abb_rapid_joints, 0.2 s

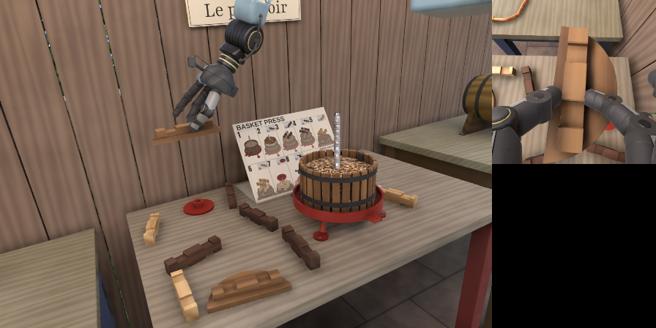R joints 30 56 16 107 75 26 -60, 751 -36 342, 37 52 -77, 83 -55 3, 23, tips 0 -26 176, 30 94 176, 0 20 176, -30 95 176. Torso joints 807. Camera 120 602 525, 55 -76 -34, -83 -55 -9
MoveAbsJ [29.8,56.1,15.8,107.4,75.2,26.4,-60.1], vmax, fine, tool0;
g_MoveTo 23.3;
Set_thumb [0.0,-26.2,176.0];
Set_index [30.3,94.4,176.3];
Set_middle [0.0,20.4,175.8];
Set_ring [-30.3,95.0,176.5];
Set_torso [807.0];

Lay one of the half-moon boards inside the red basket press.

MoveAbsJ [30.1,55.4,15.8,108.0,75.0,26.7,-60.0], vmax, fine, tool0;
g_MoveTo 8.3;
Set_thumb [0.0,6.8,160.0];
Set_index [30.3,93.9,176.5];
Set_middle [0.0,-15.7,158.8];
Set_ring [-30.3,95.5,175.7];
